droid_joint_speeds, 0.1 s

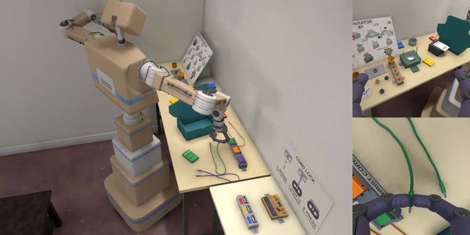R joints 66 86 -93 106 -62 -14 -4, 254 -530 51, 6 -7 -100, -38 92 -9, 1, tips 0 -9 128, 0 8 129. L joints 77 116 -64 113 -46 58 159, 285 419 396, 47 -75 -46, -82 -57 8, 126, tips 0 75 146, 0 -74 147. Torso joints 576. Base. Camera -646 -1243 1159, 49 60 -63, 76 -65 -3

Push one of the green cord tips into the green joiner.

[0.02, -0.10, 0.09, -0.18, -0.16, 0.12, 0.62, 1.00, 0.000, 0.000, 0.000, 0.000, 0.000, 0.000, 0.00, 0.00, 0.00, 0.00, 0.00, 0.00, 0.00, 0.00, 0.000, 0.000, 0.000, 0.000, 0.000, 0.000, 0.000, 0.000, 0.000, 0.00]
